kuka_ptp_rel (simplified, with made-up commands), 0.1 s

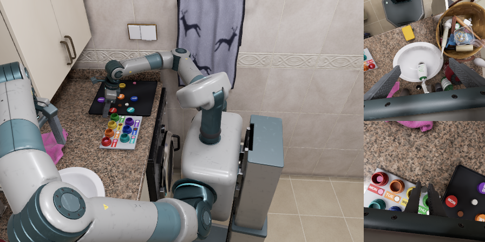R joints 87 64 -79 112 -96 80 23, 620 -347 963, 31 14 -94, 43 -90 1, 18. L joints 153 35 -118 96 -41 100 -128, 476 216 1300, 0 0 -100, 0 100 0, 128. Torso joints 646. Base. Camera -9 654 1918, 17 -72 -67, -98 -22 -1

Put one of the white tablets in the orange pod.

R: PTP_REL {A1 -0.37, A2 -0.85, A3 0.01, A4 2.14, A5 -0.75, A6 0.18, A7 2.51}
R: GRIP(13.5)
